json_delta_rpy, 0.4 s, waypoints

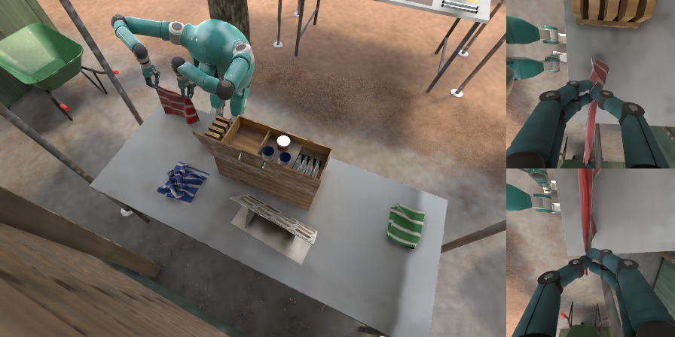R 377 -230 236, 2 1 -100, 100 6 2, 0, tips 0 -8 146, 12 3 147, -12 4 146. L 359 9 238, 0 -2 -100, 100 6 -1, 0, tips 0 8 146, 12 -6 146, -12 -4 147. Base. Camera 1166 930 1382, -42 -26 -87, -48 88 -3

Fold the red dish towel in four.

{"right": {"position": {"x": -15.8, "y": -1.3, "z": 10.4}, "rotation": {"roll": 0.0, "pitch": 0.3, "yaw": 0.2}, "thumb": {"thumb_x": 0.0, "thumb_y": 16.6, "thumb_z": -8.4}, "index": {"index_x": 0.0, "index_y": -13.0, "index_z": -6.3}, "middle": {"middle_x": 0.0, "middle_y": -12.0, "middle_z": -5.3}}, "left": {"position": {"x": -16.1, "y": -1.0, "z": 10.3}, "rotation": {"roll": 0.1, "pitch": 0.3, "yaw": 0.1}, "thumb": {"thumb_x": 0.0, "thumb_y": -16.9, "thumb_z": -8.6}, "index": {"index_x": 0.0, "index_y": 11.5, "index_z": -5.4}, "middle": {"middle_x": 0.0, "middle_y": 14.2, "middle_z": -6.8}}, "base": {"forward": 0.0, "left": -0.1, "turn_left": 0.0}}
